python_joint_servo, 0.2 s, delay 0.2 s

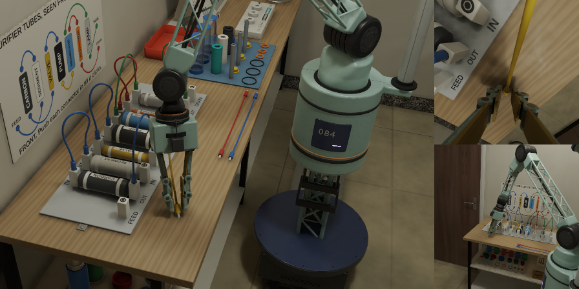R joints 37 43 112 42 24 74, 686 -382 41, 25 15 -96, -50 87 0, 24. Torso joints 155. Base. Camera 1765 -29 1075, -79 -18 -59, -26 96 5
arm.servo_j([0.648, 0.758, 1.956, 0.741, 0.411, 1.289])
arm.gripper.move(0.024)
torso.move(0.155)
base.move(0.000, 0.000, 0.000)

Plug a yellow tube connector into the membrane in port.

arm.servo_j([0.648, 0.759, 1.954, 0.739, 0.413, 1.282])
arm.gripper.move(0.000)
